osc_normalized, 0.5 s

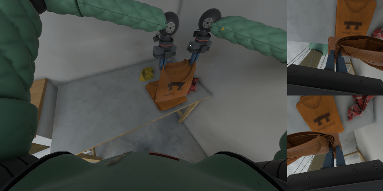R 669 -312 1196, -7 -2 -100, 26 -97 0, 7. L 616 -114 1197, -7 -2 -100, 26 -96 0, 6. Base. Head 0 53. Camera 140 -4 1553, 60 0 -80, 0 -100 0

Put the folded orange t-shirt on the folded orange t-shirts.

[0.019, -0.227, -0.010, 0.004, 0.029, 0.227, 0.85, -0.164, -0.289, -0.013, 0.002, 0.022, 0.219, 0.86, 0.000, 0.000, 0.000, 0.000, 0.000]
